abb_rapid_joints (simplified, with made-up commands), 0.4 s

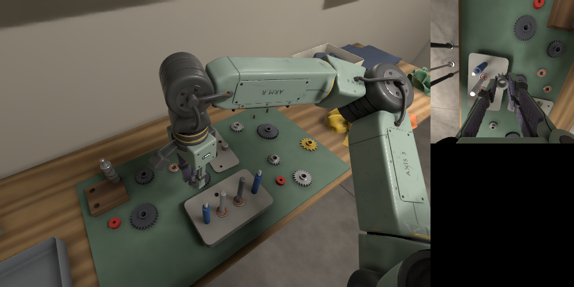R joints 46 111 -69 114 -63 99 -24, 611 117 1005, 1 0 -100, 99 14 1, 22. Torso joints 618. Base. Camera 369 227 1421, 54 -37 -75, -55 -83 1
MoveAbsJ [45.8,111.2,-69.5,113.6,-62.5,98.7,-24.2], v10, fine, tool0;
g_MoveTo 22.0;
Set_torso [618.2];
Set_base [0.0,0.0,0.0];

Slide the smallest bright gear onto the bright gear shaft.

MoveAbsJ [53.9,110.5,-60.5,121.4,-56.7,102.2,-26.1], v200, fine, tool0;
g_MoveTo 11.9;
Set_base [-0.2,-0.2,0.0];
